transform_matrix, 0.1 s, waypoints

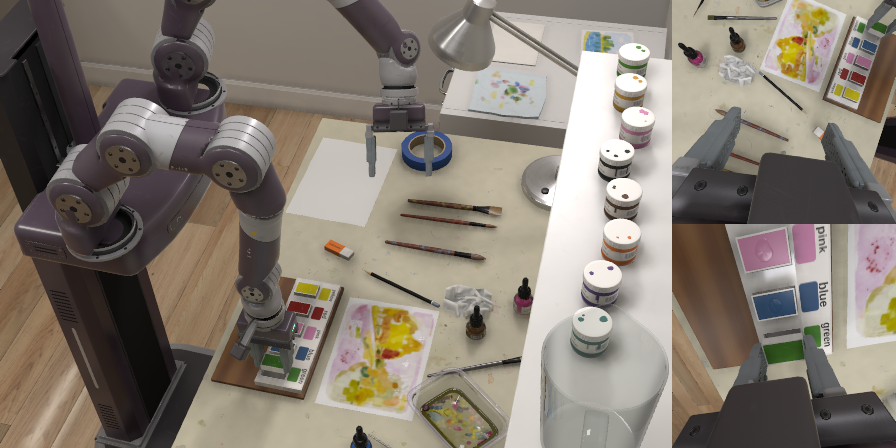R 325 -179 51, -1 0 -100, 100 3 -1, 43. L 474 171 236, 13 -51 -85, -97 -23 -1, 94. Base. Camera 852 -1153 1484, -26 66 -71, 95 30 -7
right matrix: -0.033 0.999 -0.005 0.325 0.999 0.033 0.002 -0.179 0.002 -0.005 -1.000 0.051; gripper: 0.043
left matrix: 0.194 -0.972 0.131 0.474 -0.825 -0.234 -0.514 0.171 0.530 -0.009 -0.848 0.236; gripper: 0.094
base: 0.000 0.000 0.000

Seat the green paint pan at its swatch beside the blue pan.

right matrix: -0.027 1.000 0.000 0.326 1.000 0.027 -0.001 -0.179 -0.001 0.000 -1.000 0.047; gripper: 0.035
left matrix: 0.209 -0.970 0.127 0.474 -0.823 -0.244 -0.513 0.171 0.529 0.002 -0.849 0.235
base: 0.001 0.000 0.000
